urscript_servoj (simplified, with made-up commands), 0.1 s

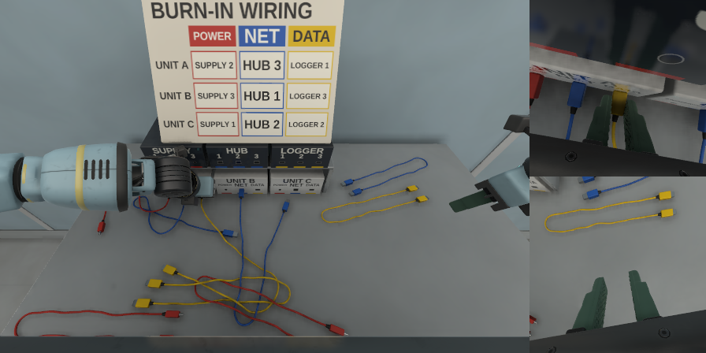R joints 101 87 -75 127 86 -78 21, 410 -383 200, 29 10 -95, 34 -94 0, 28. L joints 106 38 -110 103 49 -60 81, 561 185 33, 49 0 -87, 0 -100 0, 16. Torso joints 453. Base. Head 0 48. Camera 164 0 546, 67 0 -74, 0 -100 0
right: servoj([1.7664, 1.5099, -1.3012, 2.2213, 1.5072, -1.3612, 0.3710])
right: rq_move(190)
left: servoj([1.8459, 0.6661, -1.9276, 1.7984, 0.8550, -1.0448, 1.4212])
left: rq_move(217)
set_torso([0.453])
set_base([0.000, 0.000, 0.0000])
set_head([0.0006, 0.8372])

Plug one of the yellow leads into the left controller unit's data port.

right: servoj([1.7663, 1.5103, -1.3015, 2.2225, 1.5069, -1.3612, 0.3720])
left: servoj([1.8562, 0.6621, -1.9433, 1.7966, 0.8393, -1.0339, 1.4382])
left: rq_move(192)
set_base([0.000, 0.000, 0.0001])
